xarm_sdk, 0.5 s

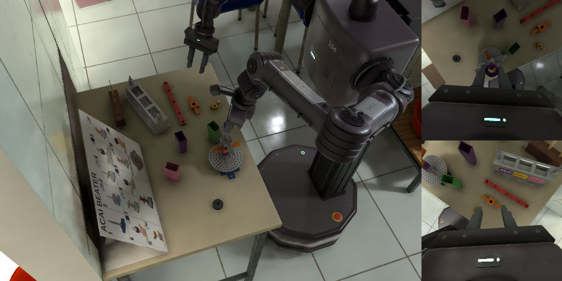R 459 -254 183, 32 27 -91, 64 -77 0, 42. L 442 50 221, 22 -14 -96, -50 -87 1, 26. Base. Camera 731 748 1240, -18 -54 -83, -95 31 0
right.set_servo_cartesian([459.0, -253.6, 183.1, -179.8, -25.0, 39.8])
right.set_gripper_position(321)
left.set_servo_cartesian([442.1, 49.7, 220.6, 179.6, -15.3, -30.0])
left.set_gripper_position(204)
base.move(0.0, 0.0, 0.0)

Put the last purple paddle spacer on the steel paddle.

right.set_servo_cartesian([459.6, -254.2, 182.5, -179.7, -25.0, 39.8])
left.set_servo_cartesian([442.9, 49.1, 186.0, 179.6, -15.2, -30.0])
left.set_gripper_position(0)
base.move(0.1, -0.1, 0.0)
